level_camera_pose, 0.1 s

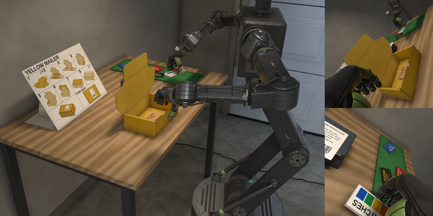R 75 760 1815, 0 100 0, -74 0 68, 40, tips 15 19 124, 21 74 126, 4 74 125, -13 74 122, -28 71 109. L 27 647 1170, -24 93 28, 23 34 -91, 60, tips 15 -9 125, 21 -84 125, 4 -84 125, -13 -85 122, -27 -87 109. Base. Camera 1655, 1 48 88, 100 -1 0
R519690704500600500426500568040t500500500i500500500m500500500r500500500l500500500 L507662542476593528523534409060t500500500i500500500m500500500r500500500l500500500 B500500500

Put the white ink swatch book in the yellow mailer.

R518688692500600500424500565025t500517497i500491499m500494499r500497499 Li500499501
